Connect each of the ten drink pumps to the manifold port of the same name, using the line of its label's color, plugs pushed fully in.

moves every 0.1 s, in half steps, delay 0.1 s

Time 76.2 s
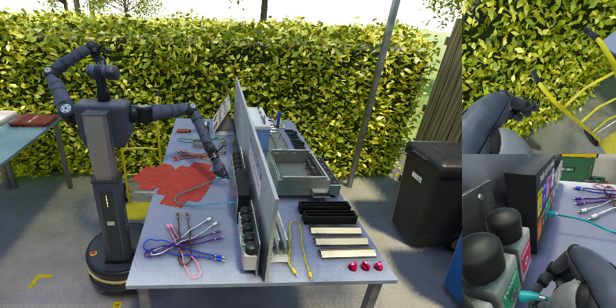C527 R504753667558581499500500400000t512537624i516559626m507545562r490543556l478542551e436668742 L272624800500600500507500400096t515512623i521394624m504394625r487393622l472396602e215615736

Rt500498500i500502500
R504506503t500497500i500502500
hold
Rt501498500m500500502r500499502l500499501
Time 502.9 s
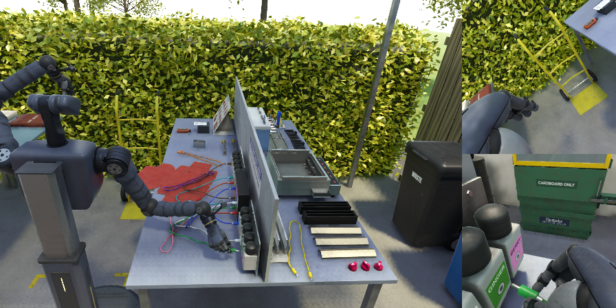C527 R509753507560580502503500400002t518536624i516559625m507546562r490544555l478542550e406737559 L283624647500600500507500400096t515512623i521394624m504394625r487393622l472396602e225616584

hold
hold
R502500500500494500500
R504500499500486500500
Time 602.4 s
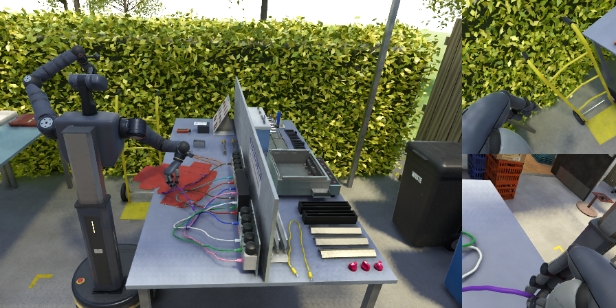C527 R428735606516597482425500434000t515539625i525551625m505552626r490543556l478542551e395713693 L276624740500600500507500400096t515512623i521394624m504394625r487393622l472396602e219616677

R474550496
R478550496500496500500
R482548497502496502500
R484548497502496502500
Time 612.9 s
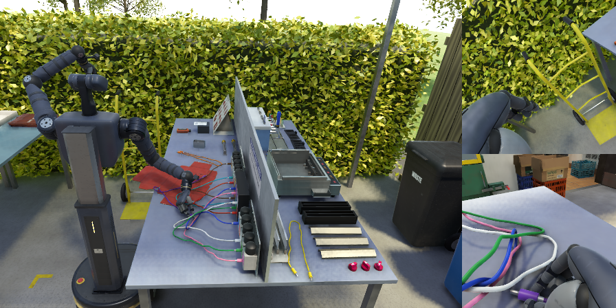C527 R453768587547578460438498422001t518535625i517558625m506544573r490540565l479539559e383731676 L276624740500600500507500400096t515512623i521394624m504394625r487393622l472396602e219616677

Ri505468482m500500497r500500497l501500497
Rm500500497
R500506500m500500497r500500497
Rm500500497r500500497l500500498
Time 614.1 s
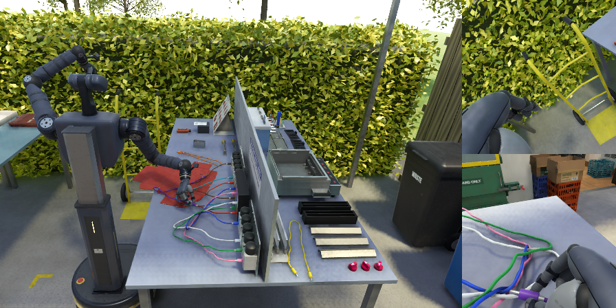C527 R456749591552579469448500414001t517536624i517559626m506544562r490541556l478541551e383728679 L276624740500600500507500400096t515512623i521394624m504394625r487393622l472396602e219616677

R536436502500478500500
R549448498500476500500
R558456496500474500500
R564462495500472500500
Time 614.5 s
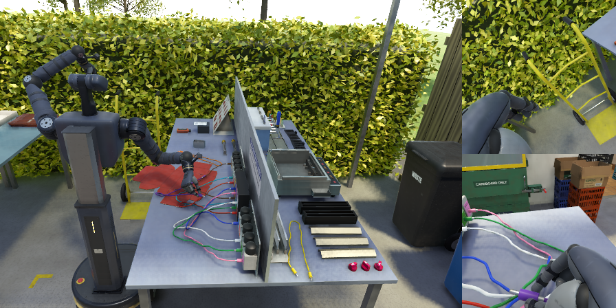C527 R465736592556580478463500407001t517536625i517559625m506545562r490542556l478541551e390729677 L276624740500600500507500400096t515512623i521394624m504394625r487393622l472396602e219616677

R568474494500470500500t502520492i503481492r499501500l500501500
R570488492500468498500t502518493i502482493
R570500492500470498500t502520492i502481492
R572510492500474500500t502523491i501477490
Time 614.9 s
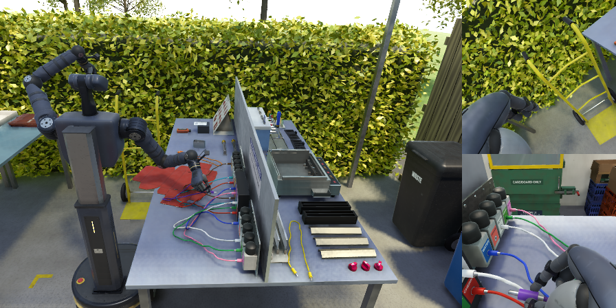C527 R481732591560579492486500401001t517536624i518559626m506545562r490543556l478542551e400731669 L276624740500600500507500400096t515512623i521394624m504394625r487393622l472396602e219616677

R572522492500480502500t503526489i504474488
R572534494499482506500t503529486i503471485e534498467
R565534497501486508500t504532484i505469483
R557522500t504533483i507468482
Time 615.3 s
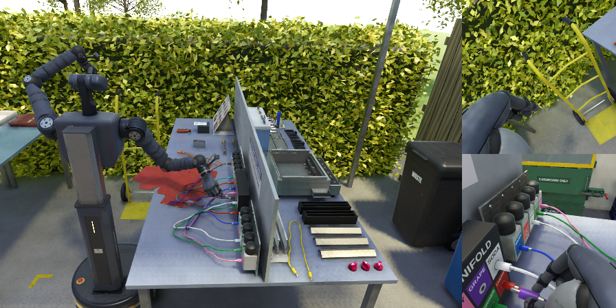C527 R497737591558582501502500400000t518537624i516558625m506545562r490543556l478542551e408732661 L276624740500600500507500400096t515512623i521394624m504394625r487393622l472396602e219616677

R538510501500498502500t503532484
R516502501t501529486i506470485
Rt498521491i504477490r500500499
Rt497514495i503484494l500500499
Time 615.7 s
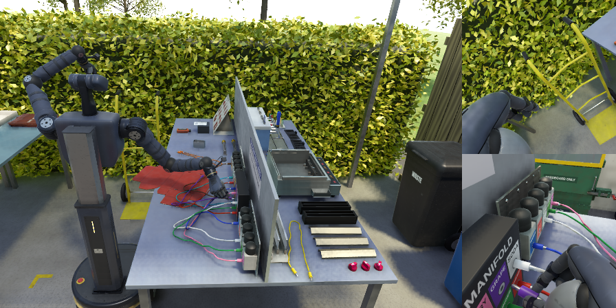C527 R504740591556583502504500400000t521537624i516558625m506545562r490543556l478542551e414730657 L276624740500600500507500400096t515512623i521394624m504394625r487393622l472396602e219616677

hold
hold
Rl501500500
hold
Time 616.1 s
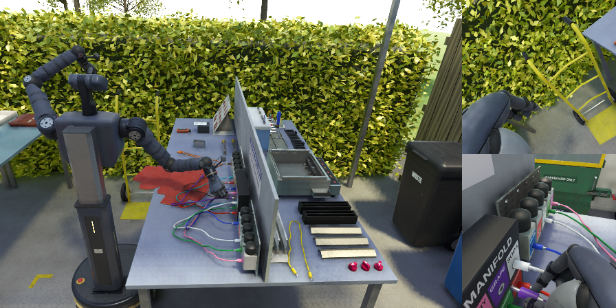C527 R504739591556583502504500400001t519536624i516558625m506545562r490543555l478542550e414730657 L276624740500600500507500400096t515512623i521394624m504394625r487393622l472396602e219616677

hold
R504500501500494500500
R508502499500486500500
R510504500500484500500
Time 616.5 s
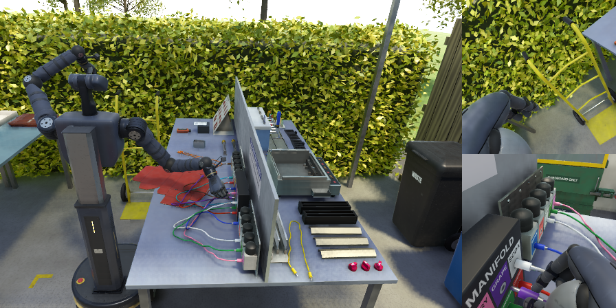C527 R505740591556583504507500400001t519536624i516558625m506545562r490543555l478542550e413730657 L276624740500600500507500400096t515512623i521394624m504394625r487393622l472396602e219616677

R508502499500484500500
R506500499
hold
hold
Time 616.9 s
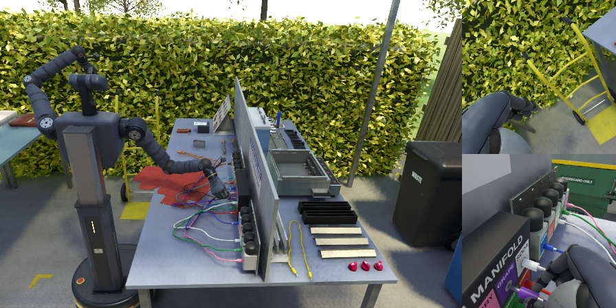C527 R506740591556583509516500401001t519536624i516558625m506545562r490543555l478542550e413732654 L276624740500600500507500400096t515512623i521394624m504394625r487393622l472396602e219616677

hold
R502500498
R504502499
R508502499
R510500500500498500500
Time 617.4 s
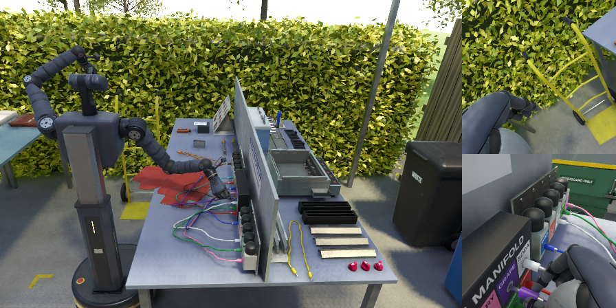C527 R507740591556583509515500401001t519536624i516558625m506545562r490543555l478542550e414731653 L276624740500600500507500400096t515512623i521394624m504394625r487393622l472396602e219616677

R510498502
R510500502
Rt499517494i503482493r500500501l500500501
Rt500520492i504478491
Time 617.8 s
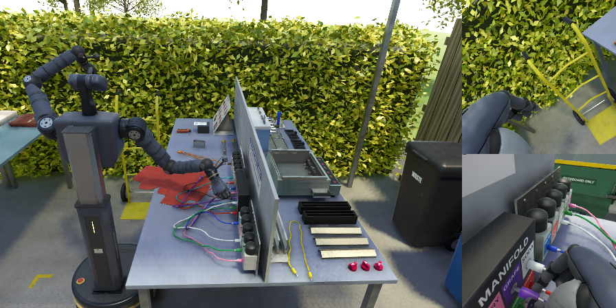C527 R508740591556583509516500401001t518536624i516558625m506545562r490543555l478542550e415731653 L276624740500600500507500400096t515512623i521394624m504394625r487393622l472396602e219616677

Rt500523490i504475488
Rt501527488i506472486
Rt502531485i507468483
Rt502532484i507467482
R508502501
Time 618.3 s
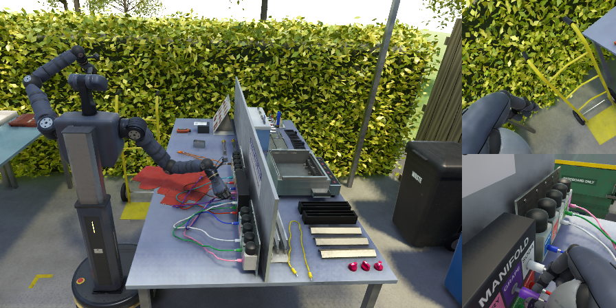C527 R509740591556583509516500401000t518537624i516558625m506545562r490543556l478542551e415731653 L276624740500600500507500400096t515512623i521394624m504394625r487393622l472396602e219616677

R512502500
R516502503
R516502503
R512504502500500500500
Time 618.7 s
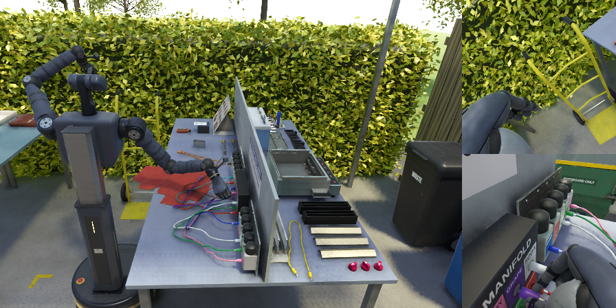C527 R510740591556583509516500401000t518537624i516558625m506545562r490543556l478542551e416731652 L276624740500600500507500400096t515512623i521394624m504394625r487393622l472396602e219616677

hold
hold
R504504503500508498500t501517494i503482493
R499506504500516498500t500499500i500499500
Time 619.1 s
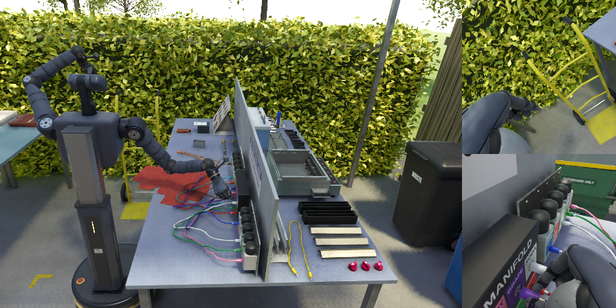C527 R510740591556582508515500401000t517537624i516558625m506545562r490543556l478542551e416730652 L276624740500600500507500400096t515512623i521394624m504394625r487393622l472396602e219616677

R497506506500518500500t500498500i500501500
R493506503500516500500t500498500i500502500
R493506503500510500500
hold
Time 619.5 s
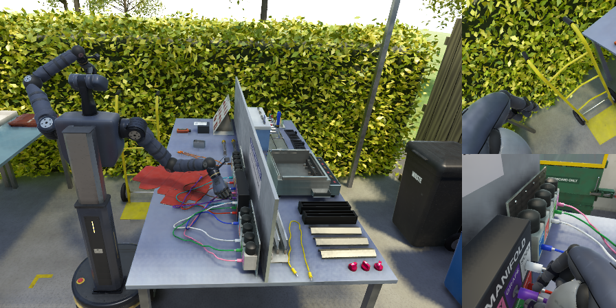C527 R509740591558582502504500400003t518534624i516561626m506545562r490543556l478542551e416729656 L276624740500600500507500400096t515512623i521394624m504394625r487393622l472396602e219616677

Ri500500499
hold
Rt498504500i500499500m500499512r500497510l501497509
Rt497504500i499501500
Rt498502500
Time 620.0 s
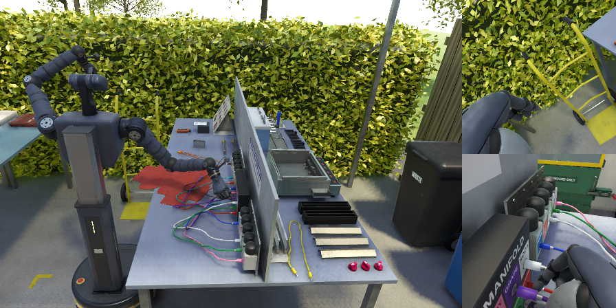C527 R509741592557582501502500400004t517534624i516562625m506544564r490542558l478541553e416729657 L276624740500600500507500400096t515512623i521394624m504394625r487393622l472396602e219616677

Rt500511496i502488496m500500502r500500501l500500501
R500500498t502523489i505475490m500500497r500500497l500500497
Rt503532483i506467484l501500497
Rm500500497r500500497
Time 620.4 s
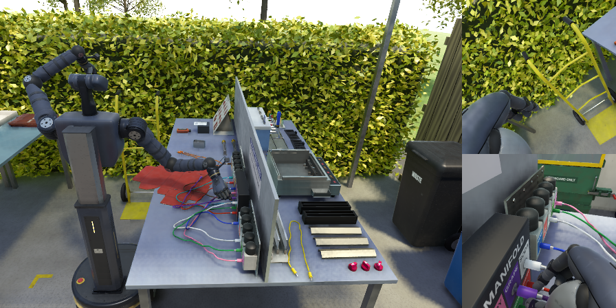C527 R509741592557582501502500400000t517537624i519561625m507543573r490540565l478539559e416729657 L276624740500600500507500400096t515512623i521394624m504394625r487393622l472396602e219616677

R504498503500500498500m500500497r500500497l501501498
Rt504530485m500500497l501501498
R500498500500492500500m500500497r500500497l500500498
R502498500500484500500t506530485m500500497r500501497l500500498
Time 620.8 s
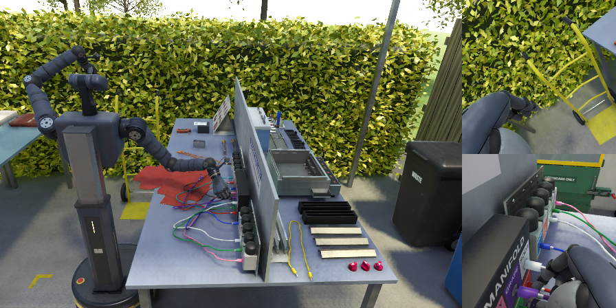C527 R509741592558582501502500400000t515538623i517560625m507544569r490540561l479540555e416729657 L277624740500600500507500400096t515512623i521394624m504394625r487393622l472396602e219616677

R506498501500486500500
R511496504m500500497r500501498l500501498
R517498509500506500500
R524500514500516500500
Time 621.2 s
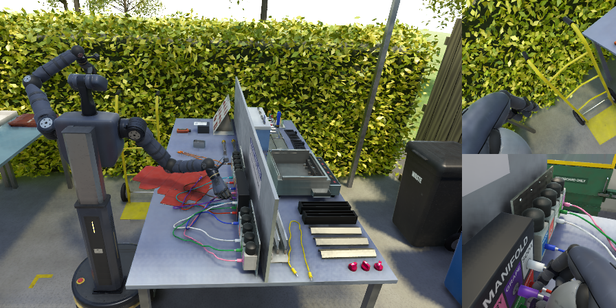C527 R509740592557582505510500400000t515538623i516560625m507544566r490541558l479540553e415730655 L276624740500600500507500400096t515512623i521394624m504394625r487393622l472396602e219616677

R526500515500516498500m500501498r500501499l500501498
R526500515500512498500e519480518
R526502515500506498500
R526502517t506529485i506468484r499501499
